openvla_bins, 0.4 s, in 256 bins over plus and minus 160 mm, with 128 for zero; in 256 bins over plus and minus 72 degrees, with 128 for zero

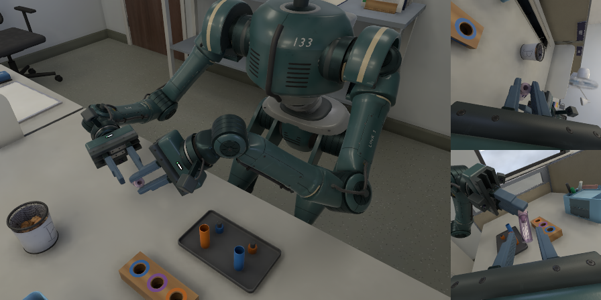R -204 49 732, 56 60 -57, -83 43 -35, 36. L -167 64 670, -84 42 35, -52 -82 -24, 18. Base. Camera 1377, 0 -79 -61

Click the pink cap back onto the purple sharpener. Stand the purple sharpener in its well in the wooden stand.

143 125 139 136 127 135 84 136 137 114 119 134 131 0 128 128 128
